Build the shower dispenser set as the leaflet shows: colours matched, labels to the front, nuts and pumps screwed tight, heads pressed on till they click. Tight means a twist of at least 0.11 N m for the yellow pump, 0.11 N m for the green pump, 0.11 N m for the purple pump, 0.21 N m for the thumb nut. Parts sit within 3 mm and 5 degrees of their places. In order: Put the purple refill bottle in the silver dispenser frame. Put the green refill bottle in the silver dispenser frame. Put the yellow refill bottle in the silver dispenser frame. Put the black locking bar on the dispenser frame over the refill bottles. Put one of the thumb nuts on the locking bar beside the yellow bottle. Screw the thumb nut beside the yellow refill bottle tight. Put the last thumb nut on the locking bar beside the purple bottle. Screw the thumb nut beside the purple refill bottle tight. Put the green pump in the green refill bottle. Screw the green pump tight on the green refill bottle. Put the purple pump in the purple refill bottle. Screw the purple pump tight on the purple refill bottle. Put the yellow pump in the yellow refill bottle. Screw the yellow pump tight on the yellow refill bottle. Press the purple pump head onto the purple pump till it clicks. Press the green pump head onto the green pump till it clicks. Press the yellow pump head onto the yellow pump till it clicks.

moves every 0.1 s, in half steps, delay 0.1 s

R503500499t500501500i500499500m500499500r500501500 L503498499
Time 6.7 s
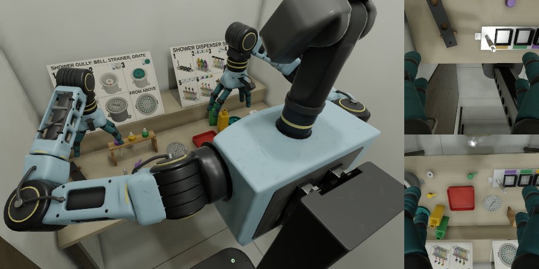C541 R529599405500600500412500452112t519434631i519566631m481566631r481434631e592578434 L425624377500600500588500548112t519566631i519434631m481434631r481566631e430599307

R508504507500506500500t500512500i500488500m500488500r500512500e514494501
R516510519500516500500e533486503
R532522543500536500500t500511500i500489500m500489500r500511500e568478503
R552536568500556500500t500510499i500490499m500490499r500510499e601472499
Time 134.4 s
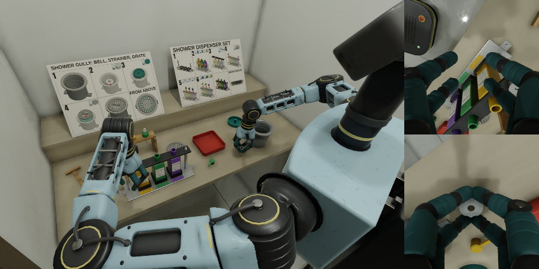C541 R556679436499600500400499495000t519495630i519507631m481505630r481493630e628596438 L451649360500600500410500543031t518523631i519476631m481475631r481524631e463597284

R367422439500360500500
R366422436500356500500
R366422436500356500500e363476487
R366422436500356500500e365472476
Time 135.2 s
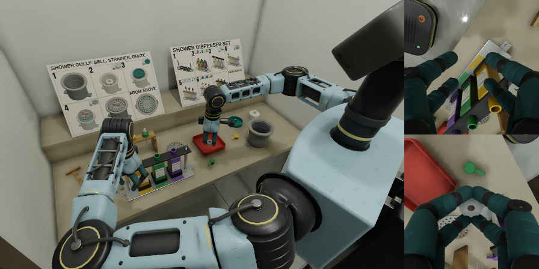C541 R515656419501600499496499400000t519495630i519507631m481505631r481493631e589589436 L451649360500600500410500543031t518523631i519476631m481475631r481524631e463597284

R393468449501384503500
R420486462501412503500
R450498474501440503500
R475504486
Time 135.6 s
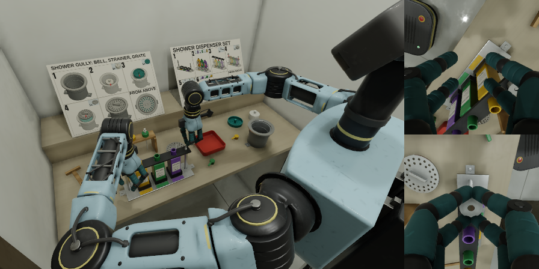C541 R498649412501600499553499415000t519495630i519507631m481505631r481493631e572587426 L451649360500600500410500543031t518523631i519476631m481475631r481524631e463597284

R491504494
R498502499499494502500
hold
hold
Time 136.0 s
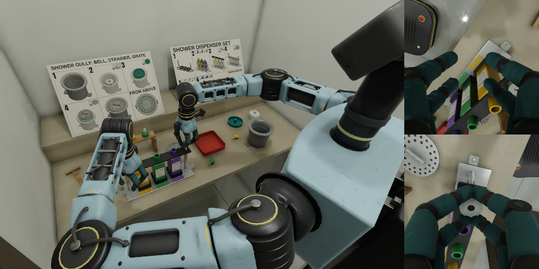C541 R493650410501600500569499427000t519495630i519507631m481505631r481493631e568587423 L451649360500600500410500543031t518523631i519476631m481475631r481524631e463597284

hold
hold
R504502500502500501500
R506504500
R504508500
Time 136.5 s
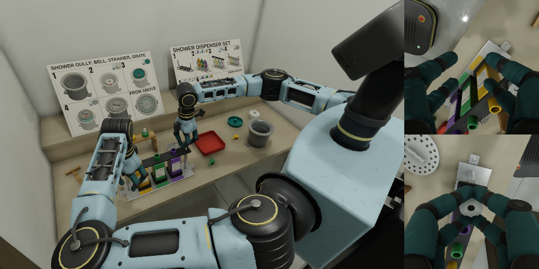C541 R493650410500600499569499428000t519495630i519507631m481505631r481493631e568588423 L451649360500600500410500543031t518523631i519476631m481475631r481524631e463597284

R504512501
R504514501
R504514501
R504514500
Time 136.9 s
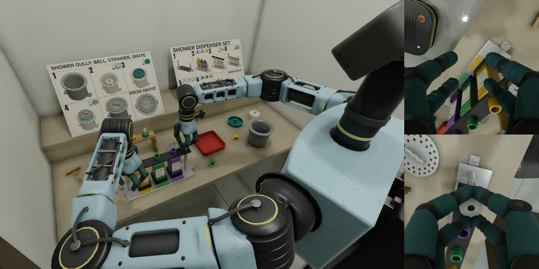C541 R493652410500600500569500428000t519495630i519507631m481505631r481493631e568588423 L451649360500600500410500543031t518523631i519476631m481475631r481524631e463597284

R504514500
R504514500
R503510499
hold
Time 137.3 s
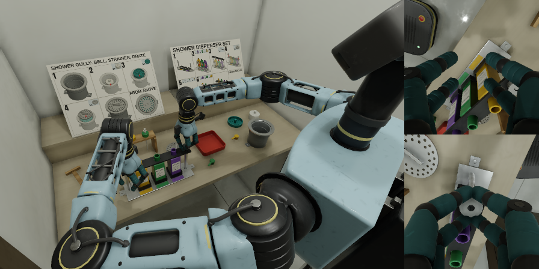C541 R493654410500600500569500428000t519495630i519507631m481505631r481493631e568590423 L451649360500600500410500543031t518523631i519476631m481475631r481524631e463597284

hold
hold
hold
R504502501500546500500e496494499
R504502501500592500500
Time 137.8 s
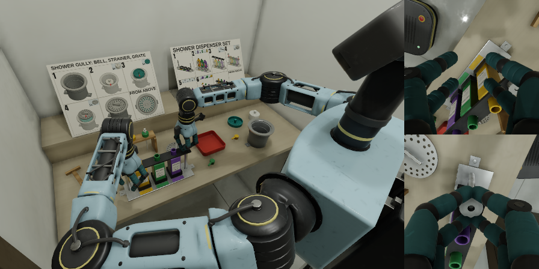C541 R493655410500600500569500428000t519495630i519507631m481505630r481493631e568590423 L451649360500600500410500543031t518523631i519476631m481475631r481524631e463597284

R504502501500630500500
R504502501500648500500
R504502501500654500500
R504502500500656500500e497504497
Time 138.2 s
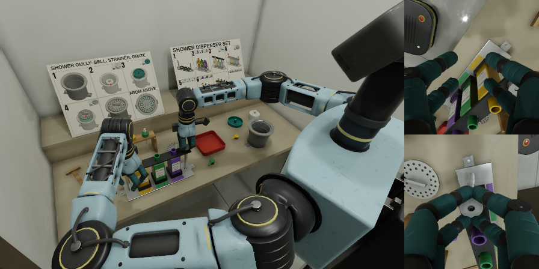C541 R493655410500600500522500402000t519495630i519507631m481505631r481493631e568590423 L451649360500600500410500543031t518523631i519476631m481475631r481524631e463597284

R504502500500656500500
R504502500500656500500
R504502500500656500500
R504502500500656500500e499506497
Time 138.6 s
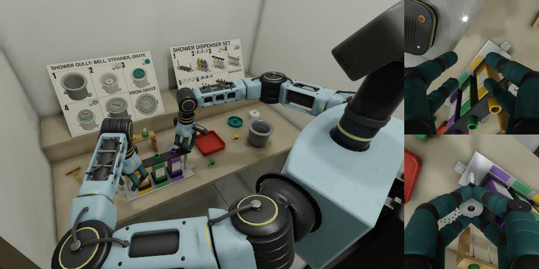C541 R493655410500600500443500418000t519495630i519507631m481505631r481493631e568590423 L451649360500600500410500543031t518523631i519476631m481475631r481524631e463597284

R504502500500656500500
R504502500500656500500
R504502500500656500500
R504502500500656500500e499506497
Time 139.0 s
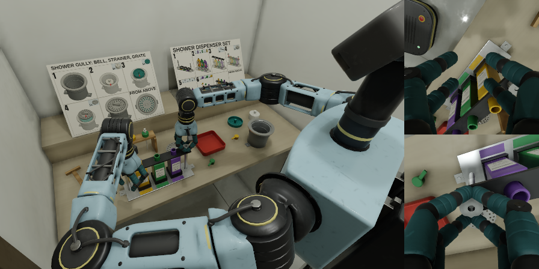C541 R493655410500600500403500476000t519495630i519507631m481505631r481493631e568591423 L451649360500600500410500543031t518523631i519476631m481475631r481524631e463597284

R504502500500656500500
R504502500500656500500
R504502500500656500500
R504500500500656500500e501508498
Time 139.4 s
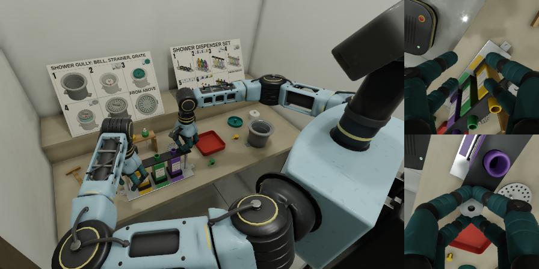C541 R493655410501600500422501563000t519495630i519507631m481505631r481493630e568592423 L451649360500600500410500543031t518523631i519476631m481475631r481524631e463597284

R504502500500656500500
R504502500500656500500
R504502500502656501500e501508498
R504502500502656501500
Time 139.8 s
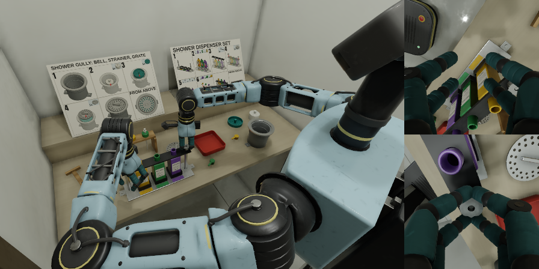C541 R493655410500600499494501600000t519495630i519507631m481505631r481493630e569594423 L451649360500600500410500543031t518523631i519476631m481475631r481524631e463597284

R503502499502656501500e499506497
R503502499500648500500
R503502499500610500500
R503502499500566500500
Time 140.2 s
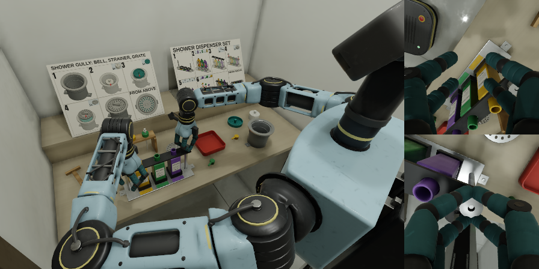C541 R493655410500600500569500573000t519495630i519507631m481505631r481493630e569595423 L451649360500600500410500543031t518523631i519476631m481475631r481524631e463597284

hold
hold
hold
hold
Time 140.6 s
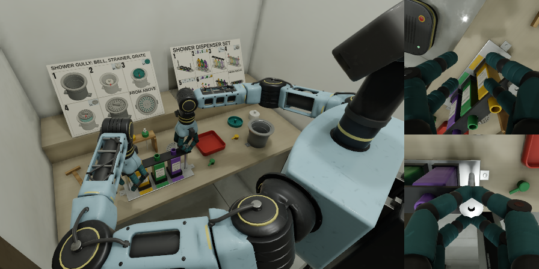C541 R493655410500600500586500551000t519495630i519507631m481505631r481493630e569595422 L451649360500600500410500543031t518523631i519476631m481475631r481524631e463597284

R504500500i500488494
R504500500500492500500t499503498i500492496m500493496r500507496
R503500499500450500500t499496500i500501499m500502499r500499499
R503500499500402500500t499491500i500507500m500509500r500493500e498492499
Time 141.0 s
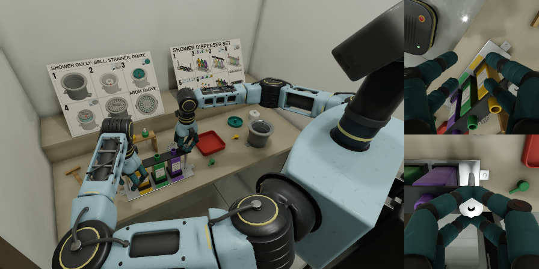C541 R493655410500600500585500552000t519495630i519507631m481505630r481493630e569595422 L451649360500600500410500543031t518523631i519476631m481475631r481524631e463597284

R503500499500364500500t499491501i500508501m500510501r500492501
R504498500500346500500t499491501i500508501m500510501r500492501
R504498501500338500500t500496501m500506501r500496501e496486500
R504498501498334499500t500499500i500502500m500502500r500499500
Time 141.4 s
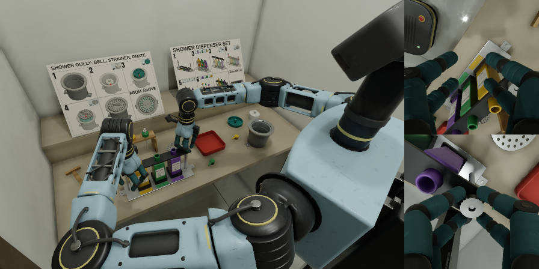C541 R493655410500600500533500594014t518485631i519514631m481515631r481485631e569594422 L451649360500600500410500543031t518523631i519476631m481475631r481524631e463597284

R502498501498334499500t500501500i500499500m500499500
R503500499498334499500i500499500
R503498499499334502500e498494499
R504498500499334502500
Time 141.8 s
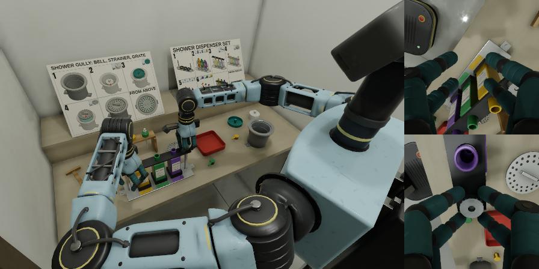C541 R493655410501600500458500591014t518485631i519515631m481515631r481485631e568593423 L451649360500600500410500543031t518523631i519476631m481475631r481524631e463597284

R504498501500334500500
R504500501500334500500e493490497
R503500499500334500500
R503500499500332500500
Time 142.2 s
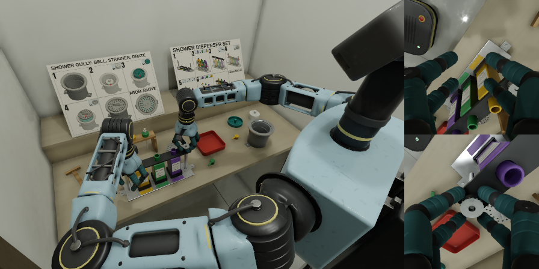C541 R493655410500600500401500514014t518485631i519515631m481515631r481485631e568592423 L451649360500600500410500543031t518523631i519476631m481475631r481524631e463597284

R503500499500332500500
R504498500500334500500
R504498500500334500500e496494499
R504498500500334500500
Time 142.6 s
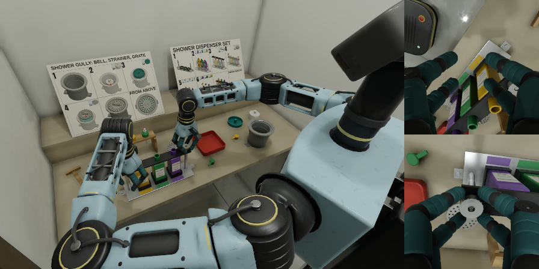C541 R493655410500600500427500432014t518485631i519515631m481515631r481485631e568591423 L451649360500600500410500543031t518523631i519476631m481475631r481524631e463597284

R504500501500334500500
R504500501500334500500e494492498
R502500501500334500500
R503498499500334500500
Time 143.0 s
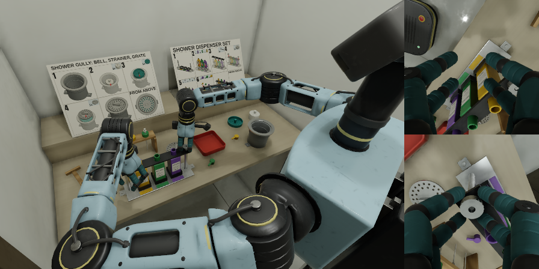C541 R493655410500600500506500400014t518485631i519515631m481515631r481485631e568590423 L451649360500600500410500543031t518523631i519476631m481475631r481524631e463597284

R503500499502334501500
R504498500502332501500e496494499
R504500500500332500500
R504498500500342500500
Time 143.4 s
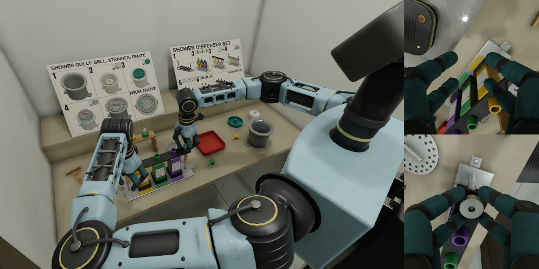C541 R493655410500600500574500433014t518485631i519515631m481515631r481485631e568590423 L451649360500600500410500543031t518523631i519476631m481475631r481524631e463597284

R504498500500384500500
R503498499499430502500
hold
hold
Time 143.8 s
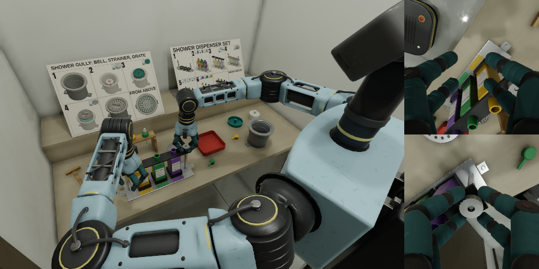C541 R493655410500600500600500498014t518485631i519515631m481515631r481485631e568589423 L451649360500600500410500543031t518523631i519476631m481475631r481524631e463597284

hold
R504500501500500500500
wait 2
R504498500t500505500i500494500m500495500r500505500
R504496500
